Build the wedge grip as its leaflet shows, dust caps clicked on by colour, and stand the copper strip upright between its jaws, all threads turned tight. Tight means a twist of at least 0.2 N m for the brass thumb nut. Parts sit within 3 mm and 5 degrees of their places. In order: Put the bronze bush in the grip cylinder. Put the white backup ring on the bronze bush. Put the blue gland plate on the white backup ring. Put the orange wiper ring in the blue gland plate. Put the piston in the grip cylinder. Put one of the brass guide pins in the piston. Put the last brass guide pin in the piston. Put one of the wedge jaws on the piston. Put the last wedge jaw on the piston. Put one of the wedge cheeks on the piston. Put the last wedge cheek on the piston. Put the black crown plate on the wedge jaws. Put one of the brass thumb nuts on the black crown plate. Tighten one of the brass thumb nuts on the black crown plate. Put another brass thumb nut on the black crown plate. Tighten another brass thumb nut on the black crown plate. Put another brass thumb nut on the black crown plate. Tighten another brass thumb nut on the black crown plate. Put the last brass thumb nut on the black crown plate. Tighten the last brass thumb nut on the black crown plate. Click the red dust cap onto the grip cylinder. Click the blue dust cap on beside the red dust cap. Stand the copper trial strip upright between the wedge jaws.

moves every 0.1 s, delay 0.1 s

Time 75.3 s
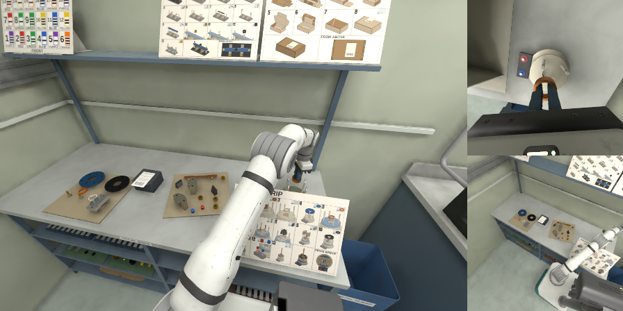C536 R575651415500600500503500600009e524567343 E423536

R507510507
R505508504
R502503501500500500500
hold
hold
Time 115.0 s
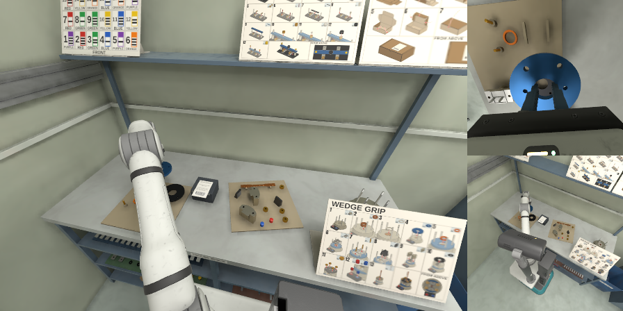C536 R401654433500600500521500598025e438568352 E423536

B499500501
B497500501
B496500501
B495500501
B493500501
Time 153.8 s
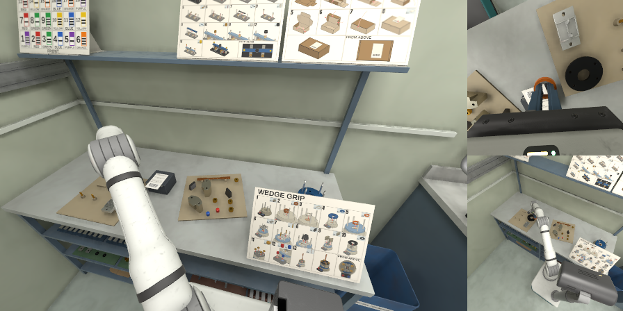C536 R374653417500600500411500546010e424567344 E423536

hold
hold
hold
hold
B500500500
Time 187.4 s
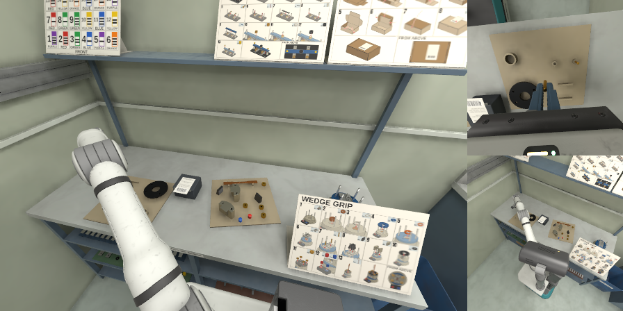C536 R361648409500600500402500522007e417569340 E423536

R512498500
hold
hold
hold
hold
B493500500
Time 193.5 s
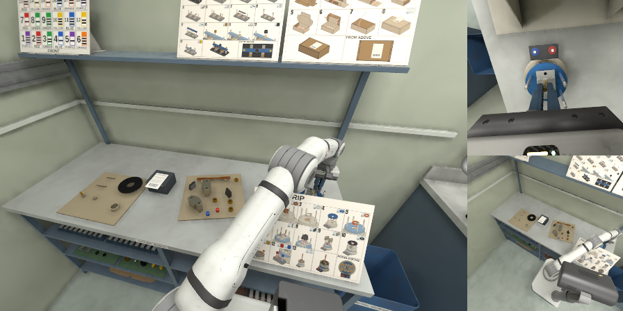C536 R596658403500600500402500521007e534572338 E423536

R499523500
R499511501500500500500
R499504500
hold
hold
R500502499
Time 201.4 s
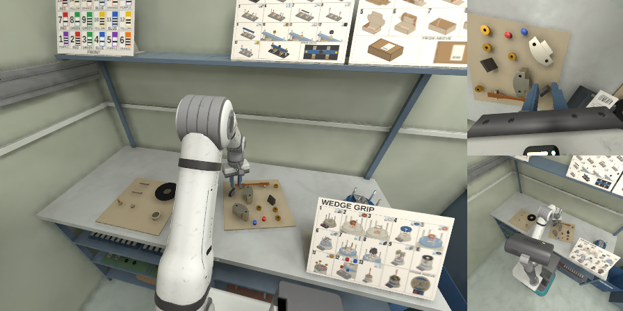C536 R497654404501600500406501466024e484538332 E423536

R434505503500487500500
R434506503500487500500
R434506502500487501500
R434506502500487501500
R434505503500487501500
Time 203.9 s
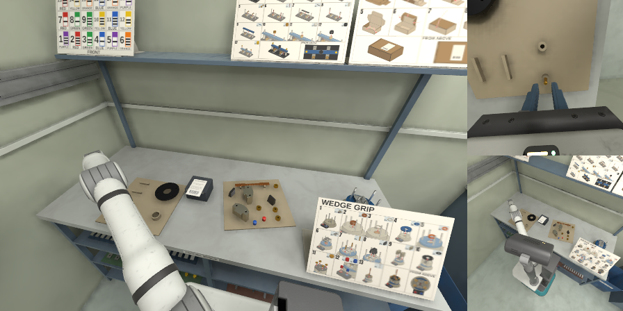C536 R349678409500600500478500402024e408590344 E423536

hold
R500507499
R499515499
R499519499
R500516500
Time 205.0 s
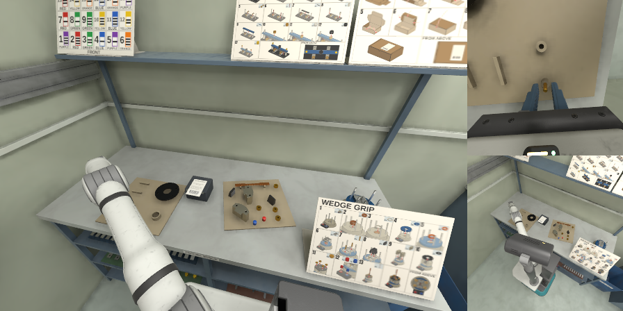C536 R349685409500600500478500402024e408594345 E423536

hold
hold
hold
hold
R500495500
R500487500
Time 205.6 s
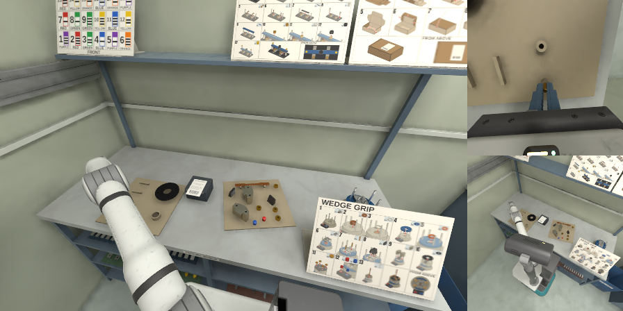C536 R349685409500600500478500402007e408593345 E423536

R500472500
R500456500
R502442500
R506436500
R517441501
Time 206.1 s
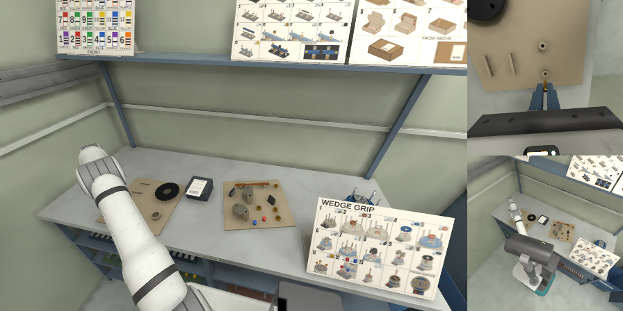C536 R350661409499600500478500402007e411581342 E423536

R532454501
R538471502
R531485501
R518495501
R507499500
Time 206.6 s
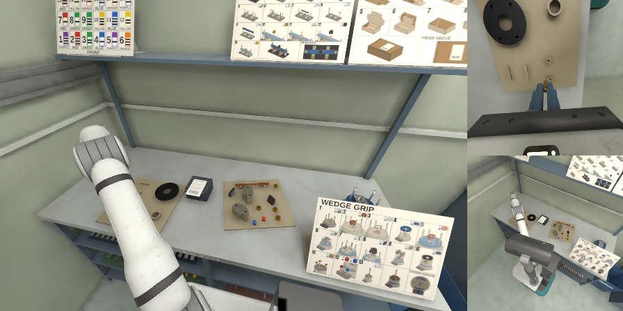C536 R364647410499600500478500402007e420566340 E423536

hold
hold
hold
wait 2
B497500500
B489500500
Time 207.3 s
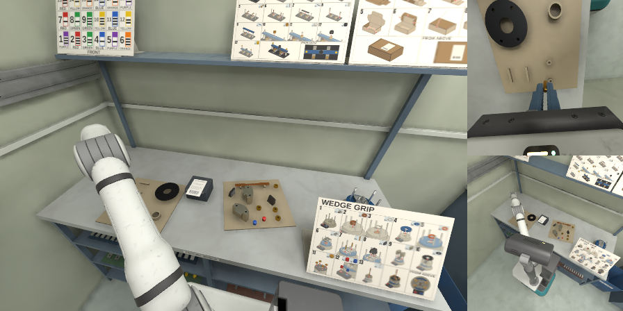C536 R365647410500600500478500402007e421565340 E423536

B480500500
B472500500
B465500500
B458500500
B452500500
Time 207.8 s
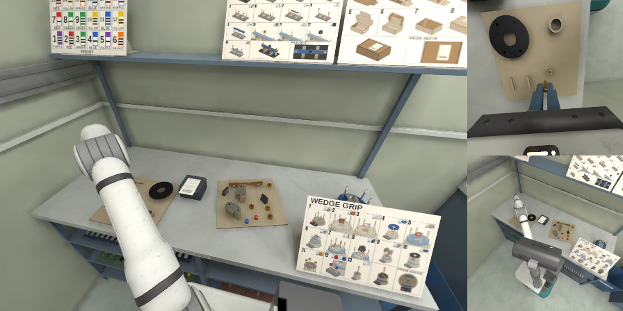C536 R365647410500600500478500402007e421565340 E423536

B447500500
B443500500
B440500500
B439500500
B439500500
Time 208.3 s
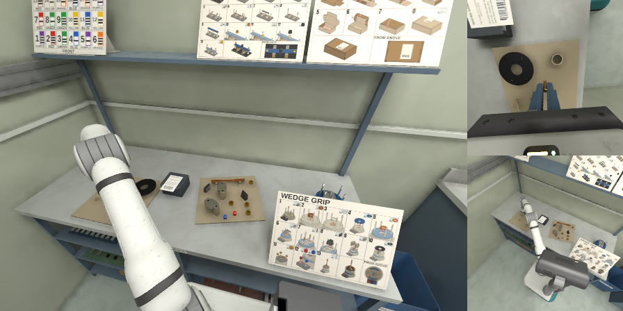C536 R365647410500600500478500402007e421565340 E423536

B440500500
B443500500
B447500500
B451500500
B457500500
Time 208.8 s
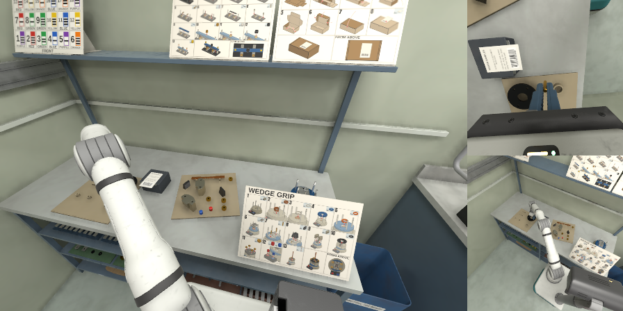C536 R365647410499600500478500402007e421565340 E423536

B464500501
B472500501
B480500501
B489500500
hold
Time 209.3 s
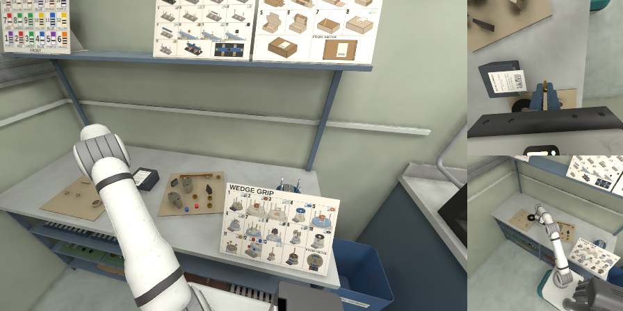C536 R365647410499600500478500402007e421565340 E423536

hold
hold
hold
hold
hold
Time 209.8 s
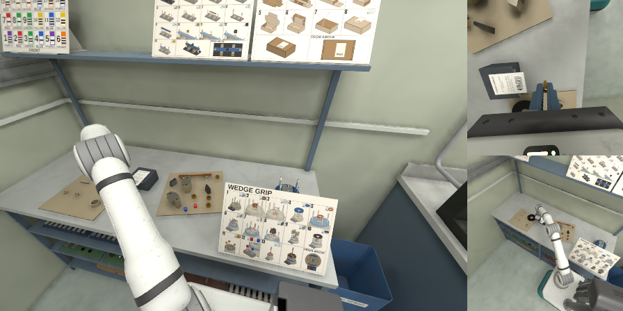C536 R365647410500600500478500402007e421565340 E423536

hold
hold
R510500501500502500500
R521500502500505500500
R539499503500508500500
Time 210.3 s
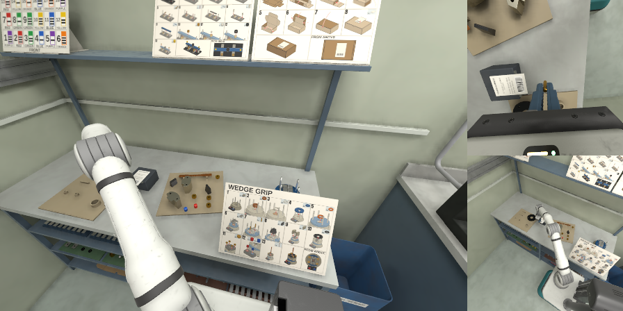C536 R368647410500600500476500403007e422564340 E423536

R553498504500511500500
R563498505500514500500
R568498505500515500500
R569499505500515499500
R569499505499515499500
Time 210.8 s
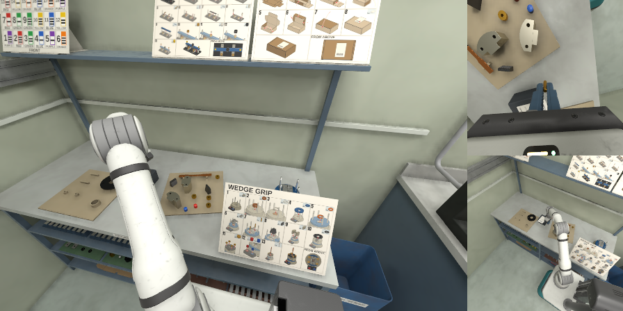C536 R397647412499600500455500411007e437552338 E423536

R569499506499515499500
R569499506500515500500
R569499505500515500500
R569499505500515499500
R570499506500515499500
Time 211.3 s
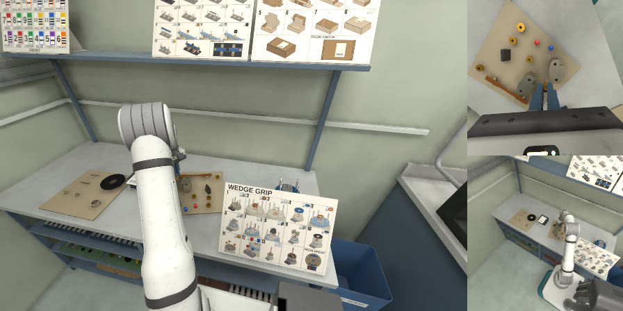C536 R434647416499600500432499426007e454544337 E423536

R569499506500515499500
R569500505500515499500
R569500506500515499500
R569499506500515500500
R569499506500515500500
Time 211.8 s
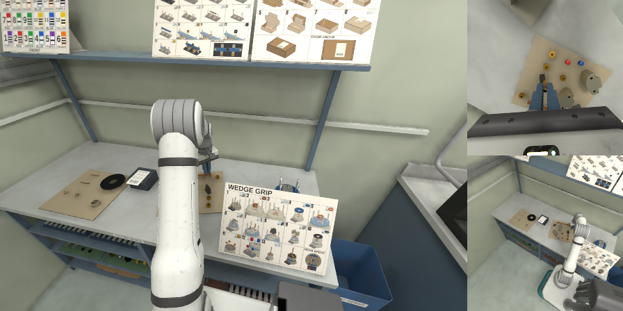C536 R470647419499600500415499448007e470542338 E423536

R569499506500515499500
R569500505500515499500
R569500506500515499500
R569500506500515499500
R569500505500515499500
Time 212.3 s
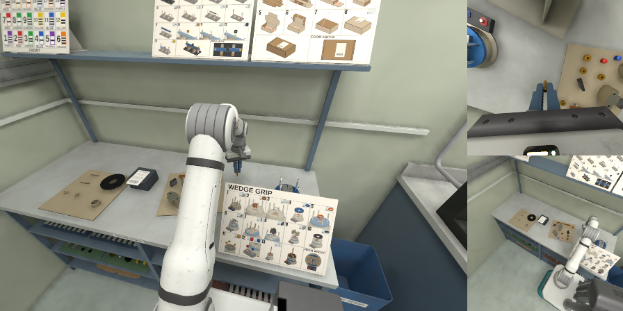C536 R506646422500600500404500473007e487545341 E423536

R569500506500515500500
R569499506500516500500
R569500506500515499500
R569500505500515499500
R567500505500515499500
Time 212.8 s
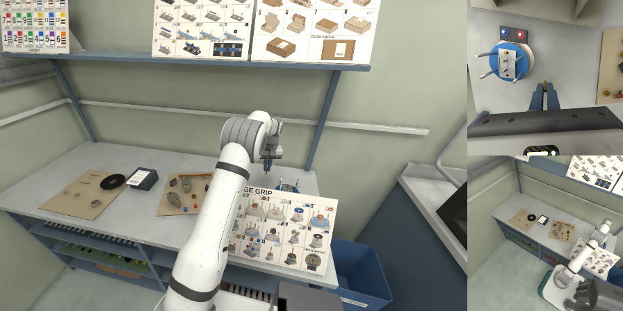C536 R543646425500600500400500500007e504556345 E423536

R562501505500515499500
R554505505500514499500
R537516503501509500500
R520528502
R507535501
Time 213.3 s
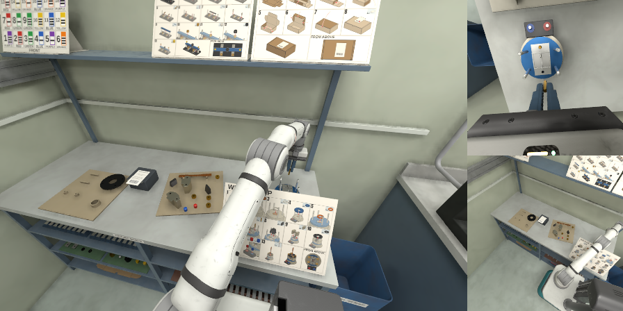C536 R570652427499600500403499522007e522575350 E423536

R501536500
R500531500
R500523500
R499513500
hold
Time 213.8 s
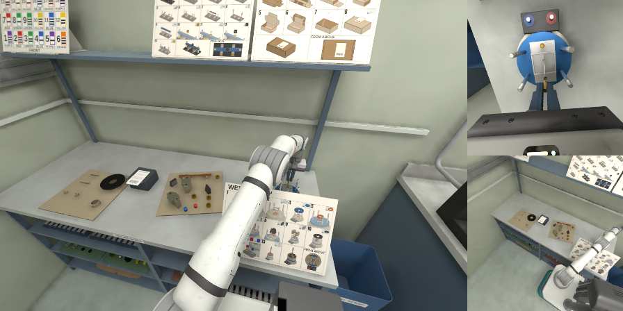C536 R571666427500600500402500522007e523581352 E423536

hold
R500499500
R500500500
R500502500
R500505499
R499506499
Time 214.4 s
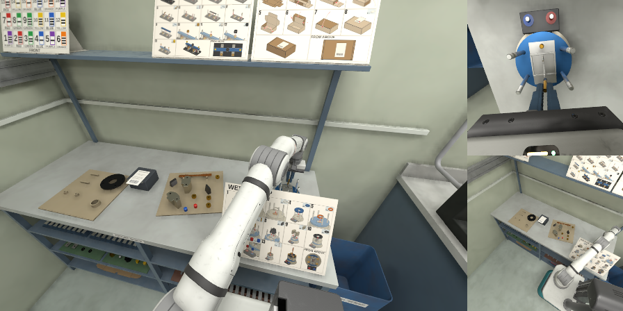C536 R571667427500600500402500522007e523581352 E423536

R499505500
R499504500
R500504500
hold
hold
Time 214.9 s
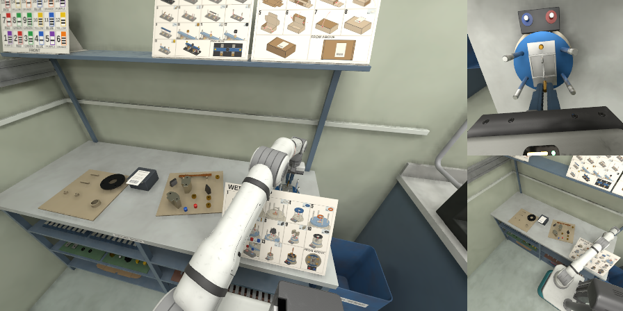C536 R571670427500600500402500522007e523582353 E423536

hold
R500503500
R500507500
R500510500
R500510500
R500509500
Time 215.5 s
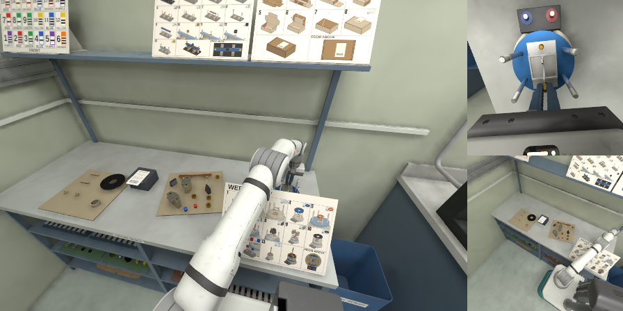C536 R571672427500600500402500522007e524583353 E423536

R499508500
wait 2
R500501500
hold
R500501500500500500511
hold
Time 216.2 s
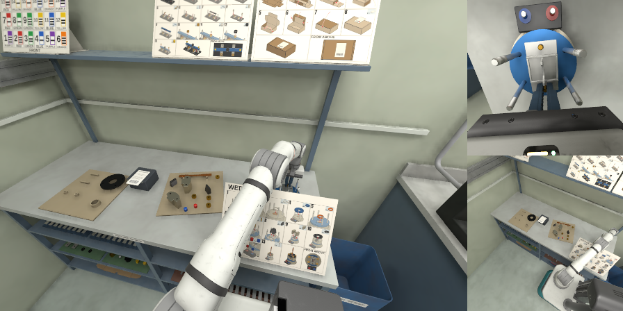C536 R571675427500600500402500522007e524585354 E423536

hold
R500500500
hold
hold
R500492500
R500481500
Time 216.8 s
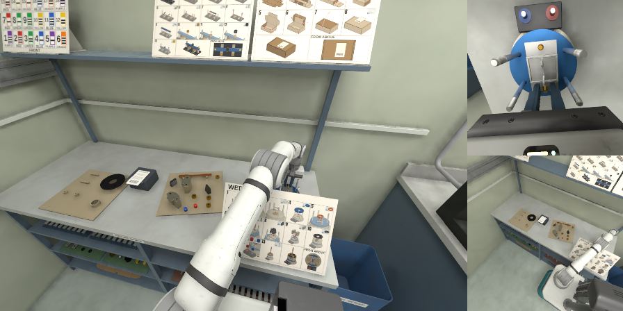C536 R571675427500600500402500522018e524585353 E423536

R500463500
R497451500
R486449501500502500500
R471457502499505500538
R454478503499509500500
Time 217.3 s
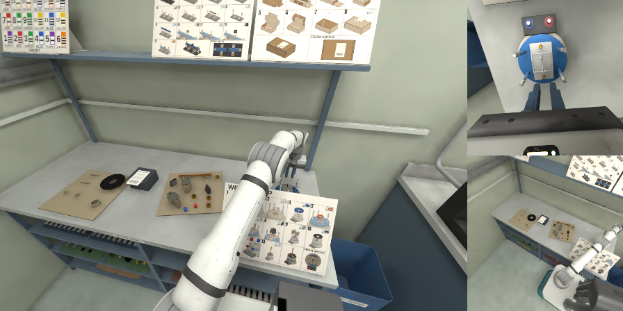C536 R567654427500600501403500524018e518572350 E423536

R441498503500512500500
R435509503500513500500
R434510503500512500500
R434510503500512500500
R434510503500513500500
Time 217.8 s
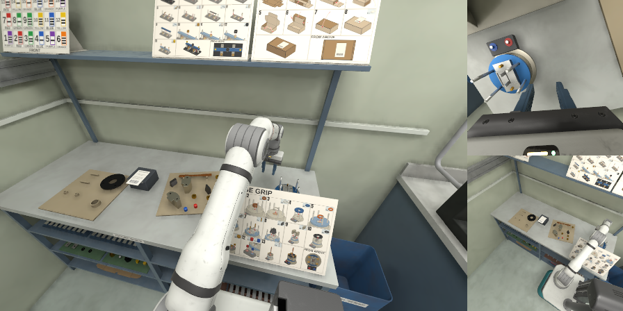C536 R539654428500600500409500542046e505561349 E423536

R434509503500513500500
R435510502500512500500
R435509503500512501500
R435510503500512501500
R434510503500512500500
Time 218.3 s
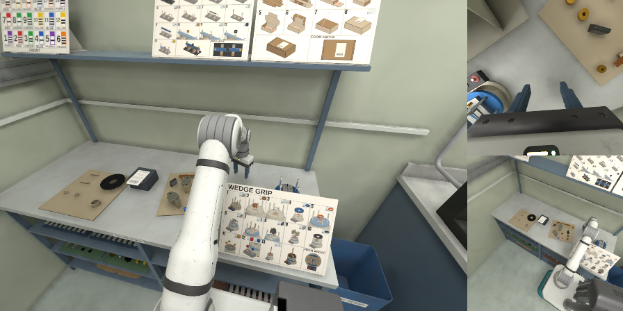C536 R501660430500600500423500563056e485556351 E423536

R434510503500513500500
R437512502500515500500
R443515502500515501500
R454524502500510501500
R466530502
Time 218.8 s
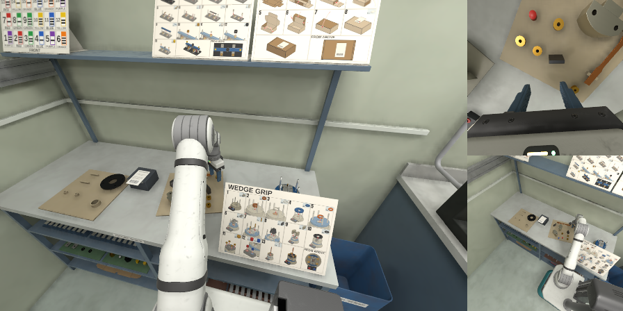C536 R472665431501600500439501579056e472558353 E423536

R481529501
R492522500
R498512499
hold
R500500500
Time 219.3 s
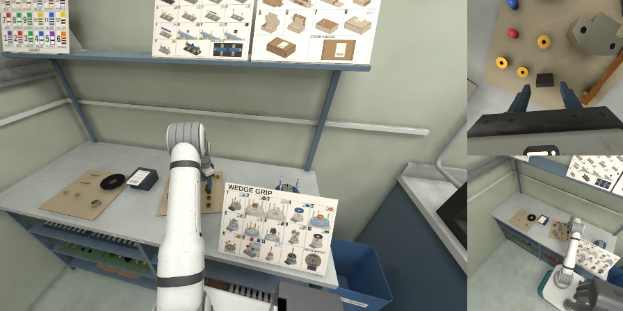C536 R462678432500600500442500581056e467564358 E423536

hold
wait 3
R501500500
hold
hold
hold
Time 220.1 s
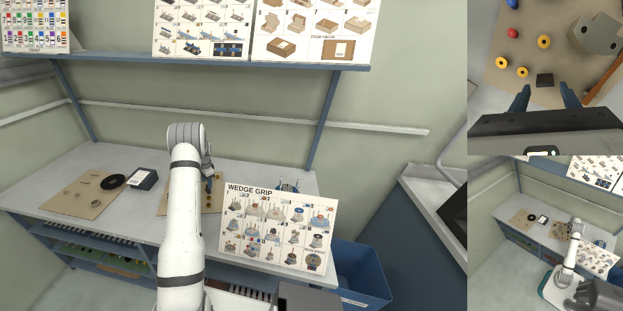C536 R462678432500600500441500581056e467564358 E423536

R500504500500501500500
R500509499500502500500
R500514499500502500500
R499515500
R500513500
R500511500
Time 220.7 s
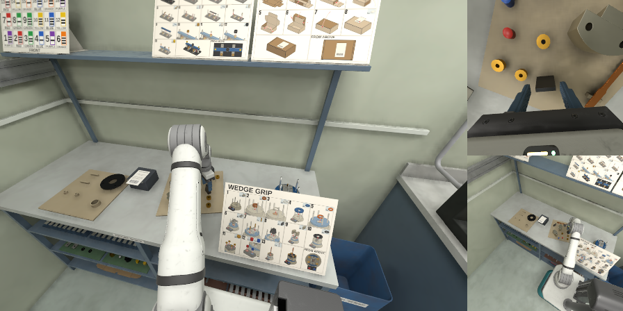C536 R462683431500600500443500582056e467567359 E423536

hold
R500502500
hold
hold
R500500500500500500475
hold
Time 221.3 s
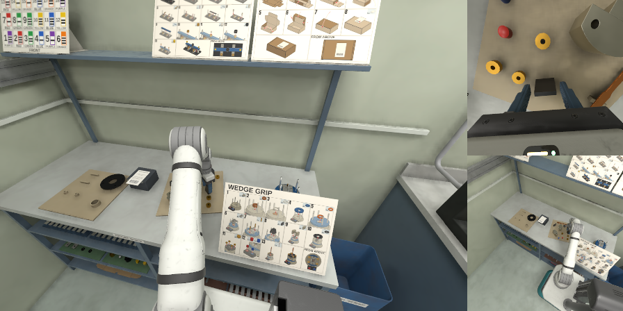C536 R462686431500600500443500582056e467569360 E423536

hold
hold
hold
hold
R500495500
R500488500
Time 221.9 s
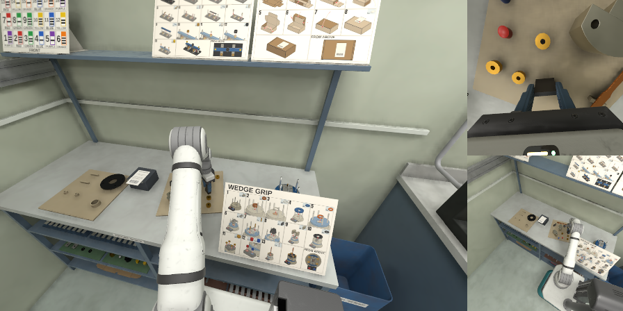C536 R462686431500600500443500582040e467569360 E423536

R500474500
R500458500
R501444500
R503437500
R515441499500503500500
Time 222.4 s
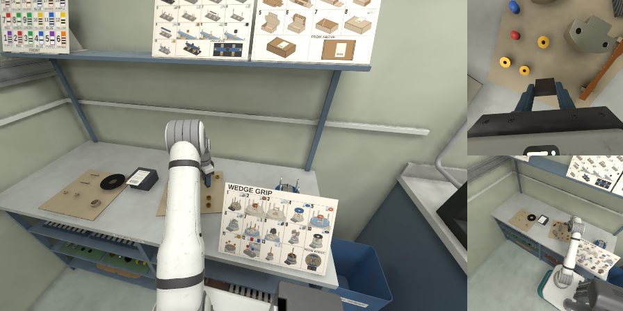C536 R462666431500600500443500582040e468557352 E423536

R532452497500507500500
R549468494499511500500
R559483493499514500500
R563494492500515499500
R564498492500515499500
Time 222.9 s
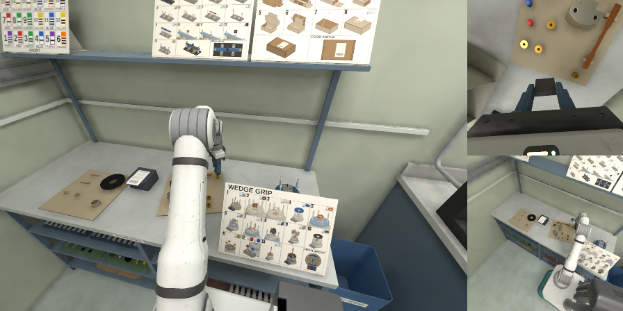C536 R480649429500600500456500590040e477550346 E423536

R564498492500515500500
R565498492500515500500
R565498492500515499500
R564498492500515499500
R564497492500514499500
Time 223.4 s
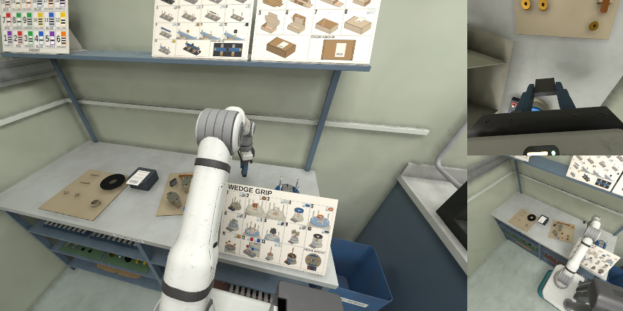C536 R514648425500600500482500598040e492550344 E423536

R564498492500514500500
R564498492500515500500
R564498492500515499500
R559500492500514499500
R551503493500512499500
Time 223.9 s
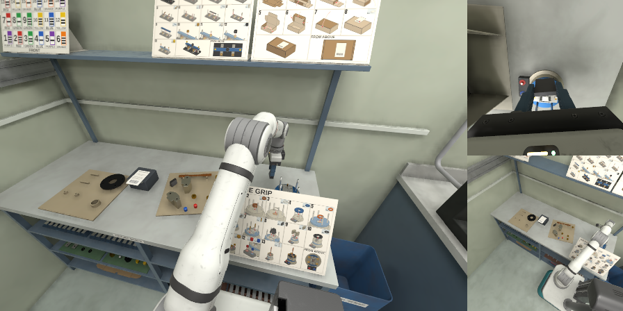C536 R548647421500600499509501600040e509556344 E423536

R536511495500509500500
R520522497
R508528499
R502524500
R500515500
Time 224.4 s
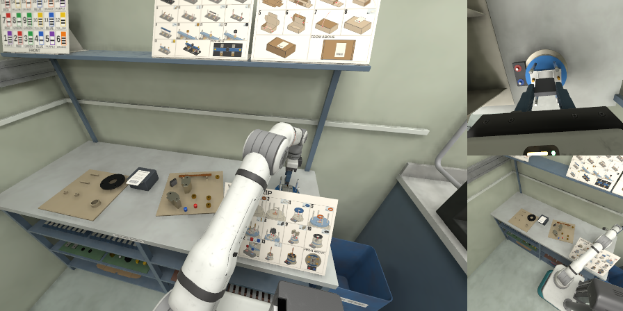C536 R565655419499600499522501598040e518565345 E423536

R499506500
hold
hold
hold
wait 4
R499502499
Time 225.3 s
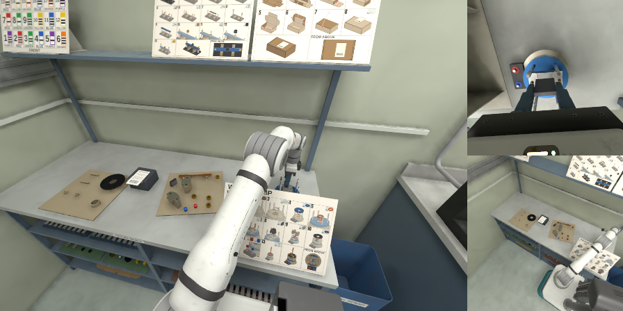C536 R565659419500600499521501598040e519567346 E423536

R499506499501500501500
R500510499
R501511499500501502500
R502510499500500501500
R502509500
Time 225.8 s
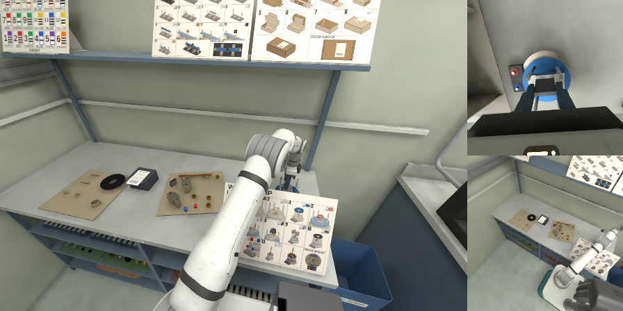C536 R565664418497600500522501598040e520568347 E423536

R502509499
R501508499
R501506500
R500504500
R500503500
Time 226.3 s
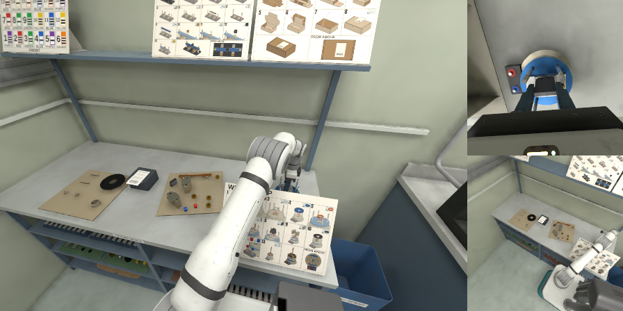C536 R566668418498600500521500598040e521571348 E423536

R500502500500500499500
R500501500500500498500
R500500500499500498500
R500500500
R500501500
